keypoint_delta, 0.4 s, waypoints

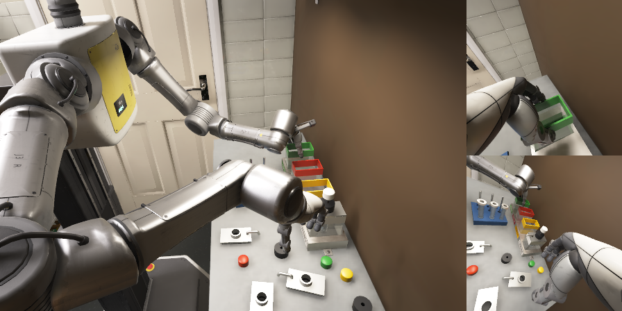R 104 516 430, 0 100 0, 68 0 73, 69, tips 12 8 134, 25 94 136, 7 93 135, -11 94 131. L 221 657 967, 34 94 2, 2 1 -100, 53, tips 13 -15 134, 24 -84 135, 6 -85 136, -11 -85 132. Base. Camera 1615, -4 57 82, 100 7 0

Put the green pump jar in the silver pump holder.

R500500500497500496503500503t500500500i500500500m500499500r500499500 L500503500500500496500500505t500503500i500498500m500498500r500498500 B500500500
